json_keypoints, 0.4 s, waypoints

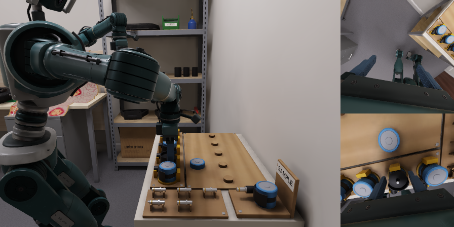R 374 -264 40, 0 0 -100, -41 -91 0, 60. L 331 217 301, 0 0 -100, 0 -100 0, 110. Base. Camera 104 -907 387, 37 89 -28, 92 -39 -2
{"right": {"points": [374.5, -264.0, 160.2, 390.6, -227.2, 40.2, 358.1, -300.2, 40.1]}, "left": {"points": [330.7, 217.1, 421.0, 330.7, 152.1, 301.0, 330.6, 282.1, 301.0]}, "base": [0.0, 0.0, 0.000]}

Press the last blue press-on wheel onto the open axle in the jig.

{"right": {"points": [416.5, -284.1, 170.7, 433.6, -245.7, 50.7, 399.2, -322.0, 50.6]}, "left": {"points": [330.6, 217.1, 421.0, 330.6, 152.1, 301.0, 330.6, 282.1, 301.0]}, "base": [-0.1, -0.1, 0.000]}
